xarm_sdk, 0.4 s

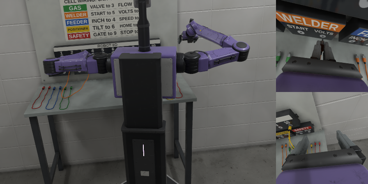R 556 -224 1108, 79 18 -59, 23 -97 0, 94. L 512 484 913, 69 17 -70, 24 -97 0, 14. Base. Camera -1446 -211 1628, 90 16 -41, 15 -99 -6
right.set_servo_cartesian([555.6, -224.0, 1108.4, -179.7, -54.0, 12.8])
right.set_gripper_position(850)
left.set_servo_cartesian([512.4, 483.6, 912.7, -179.8, -45.2, 13.5])
left.set_gripper_position(128)
base.move(0.0, 0.0, 0.0)

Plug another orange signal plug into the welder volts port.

right.set_servo_cartesian([555.5, -224.1, 1108.5, -179.7, -54.0, 12.7])
left.set_servo_cartesian([515.6, 484.5, 910.5, -180.0, -45.3, 13.8])
left.set_gripper_position(0)
base.move(-0.1, 0.0, 0.0)
